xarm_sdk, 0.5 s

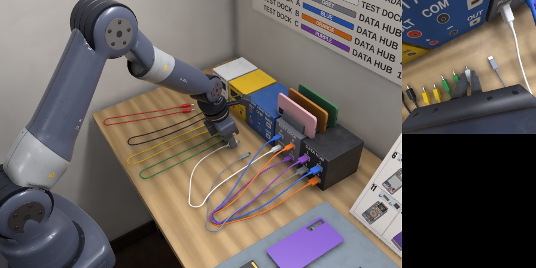R 613 -80 15, 25 -13 -96, -45 -89 1, 11. Camera -18 -600 771, 53 54 -66, 65 -75 -9
arm.set_servo_cartesian([612.6, -80.4, 15.3, 179.7, -16.5, -26.6])
arm.set_gripper_position(84)

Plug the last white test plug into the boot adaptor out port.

arm.set_servo_cartesian([641.5, -134.6, 46.8, 179.6, -17.2, -20.9])
arm.set_gripper_position(0)
